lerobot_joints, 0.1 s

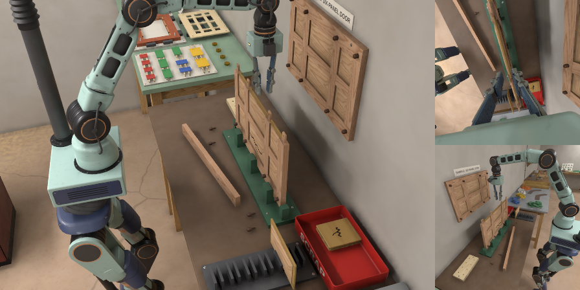R joints -16 29 -18 71 7 81 -94, 576 39 1181, -1 -3 -100, 100 6 -1, 24. Torso joints 409. Base. Camera 199 -1180 1953, 14 77 -62, 98 -21 -5
{"j1.pos": -16.2, "j2.pos": 28.9, "j3.pos": -17.6, "j4.pos": 71.5, "j5.pos": 6.8, "j6.pos": 81.3, "j7.pos": -94.1, "grip.pos": 17, "t1.pos": 409.0, "forward.pos": 0.0, "left.pos": 0.0, "turn_left.pos": 0.0}

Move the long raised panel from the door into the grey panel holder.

{"j1.pos": -20.8, "j2.pos": 29.5, "j3.pos": -18.5, "j4.pos": 75.4, "j5.pos": 7.8, "j6.pos": 76.6, "j7.pos": -90.9, "grip.pos": 17, "t1.pos": 408.8, "forward.pos": -0.1, "left.pos": 0.0, "turn_left.pos": 0.0}
